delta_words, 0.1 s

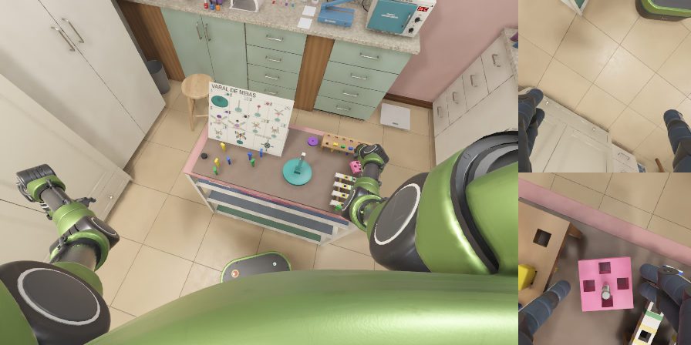R 503 953 508, 25 97 4, 18 -1 -98, 76, tips 0 -47 145, 12 46 147, -12 46 147. L -668 832 207, 0 100 0, 22 0 -98, 126, tips 0 75 145, 12 -74 147, -12 -74 147. Base. Camera 1021, 0 90 44, 100 0 0

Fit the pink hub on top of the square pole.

R down 10 close 10t500505500i500496500m500496500 L right 0 tipaway 0 B500500500
